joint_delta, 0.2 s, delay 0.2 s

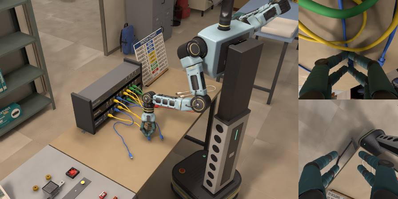R joints 33 120 -60 134 93 -56 -123, 268 -423 229, 0 0 -100, -81 59 0, 44, tips 19 -30 131, 19 30 131, -19 30 131, -19 -30 131. L joints -37 3 30 117 -1 -93 23, 133 454 21, -27 26 -93, -68 -73 0, 0, tips 19 6 130, 19 -7 130, -19 -8 130, -19 5 129. Torso joints 825. Base. Camera -889 1259 1219, 63 -50 -59, -62 -78 0

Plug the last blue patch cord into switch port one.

R500500501501500499501501i500501500r500500500 L500501500496498502501500t499497500i500504499m500506497r500497499
